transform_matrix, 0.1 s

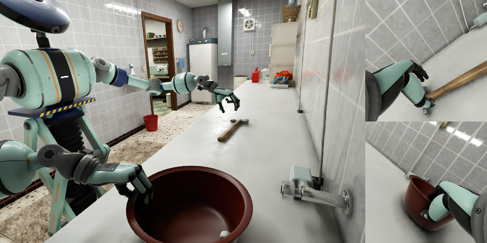R 638 -263 985, 45 16 -88, 83 29 48, 0, tips 16 36 123, 21 51 125, 4 49 122, -12 49 121. L 660 500 1014, 27 1 -96, -96 3 -27, 56, tips 15 -12 125, 24 -83 126, 6 -83 125, -10 -40 66. Camera 904 -585 1305, -42 86 -30, 90 42 -5
right matrix: -0.333 0.828 0.451 0.638 0.943 0.291 0.162 -0.263 0.003 0.479 -0.878 0.985; gripper: 0.000; thumb: 0.016 0.036 0.123; index: 0.021 0.051 0.125; middle: 0.004 0.049 0.122; ring: -0.012 0.049 0.121
left matrix: -0.022 -0.964 0.267 0.660 -1.000 0.026 0.011 0.500 -0.018 -0.266 -0.964 1.014; gripper: 0.056; thumb: 0.015 -0.012 0.125; index: 0.024 -0.083 0.126; middle: 0.006 -0.083 0.125; ring: -0.010 -0.040 0.066

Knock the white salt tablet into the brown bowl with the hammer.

right matrix: -0.333 0.826 0.454 0.639 0.943 0.291 0.162 -0.262 0.002 0.482 -0.876 0.985; thumb: 0.015 0.074 0.102; index: 0.019 0.026 0.111; middle: 0.006 0.038 0.114; ring: -0.011 0.041 0.117
left matrix: -0.022 -0.964 0.264 0.661 -1.000 0.025 0.007 0.500 -0.013 -0.264 -0.964 1.012; gripper: 0.055; thumb: 0.015 -0.012 0.124; index: 0.024 -0.082 0.126; middle: 0.006 -0.082 0.125
